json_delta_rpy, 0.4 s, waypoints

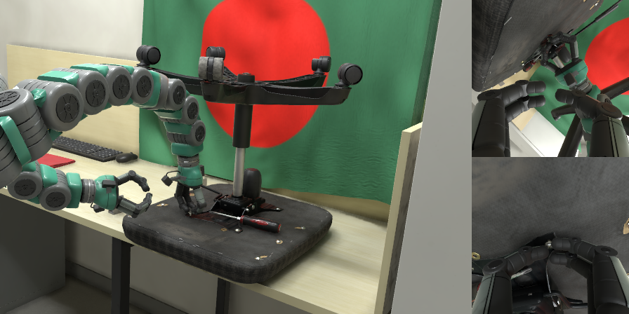R 818 -325 73, 12 -7 -99, 49 87 0, 2, tips 0 -11 129, 12 9 130, -12 6 129. L 682 -267 157, 75 -65 -13, 57 53 63, 12, tips 0 15 129, 12 -14 130, -12 -14 130. Camera -406 -931 591, 90 36 -25, 38 -92 7

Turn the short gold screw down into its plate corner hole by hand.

{"right": {"position": {"x": -4.2, "y": -4.3, "z": -1.0}, "rotation": {"roll": 7.4, "pitch": -0.4, "yaw": -57.1}, "grip": 0.00, "thumb": {"thumb_x": 0.0, "thumb_y": 3.0, "thumb_z": -1.9}, "index": {"index_x": 0.0, "index_y": -3.1, "index_z": -0.7}, "middle": {"middle_x": 0.0, "middle_y": -0.1, "middle_z": -0.1}}, "left": {"position": {"x": -0.1, "y": -0.3, "z": 0.0}, "rotation": {"roll": -0.1, "pitch": 0.0, "yaw": 0.0}, "thumb": {"thumb_x": 0.0, "thumb_y": 0.1, "thumb_z": 0.0}, "index": {"index_x": 0.0, "index_y": -0.1, "index_z": -0.1}, "middle": {"middle_x": 0.0, "middle_y": 0.0, "middle_z": -0.1}}}
